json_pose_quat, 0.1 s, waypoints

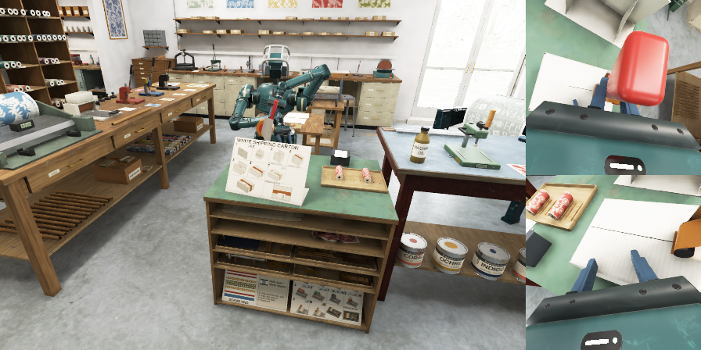R 440 143 119, 70 40 -60, 49 -87 0, 60. L 512 57 306, 62 -18 -76, -1 -98 22, 22. Base. Camera 2308 337 786, -88 -16 -44, -19 98 1
{"right": {"position": [0.440, 0.143, 0.119], "rotation": [0.115, -0.865, -0.228, -0.433], "gripper": 0.060}, "left": {"position": [0.512, 0.057, 0.306], "rotation": [0.106, 0.939, 0.033, 0.326], "gripper": 0.022}, "base": [0.000, 0.000, 0.000]}

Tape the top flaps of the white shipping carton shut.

{"right": {"position": [0.440, 0.142, 0.110], "rotation": [0.110, -0.870, -0.235, -0.419]}, "left": {"position": [0.516, 0.139, 0.296], "rotation": [0.183, 0.928, 0.062, 0.318], "gripper": 0.000}}
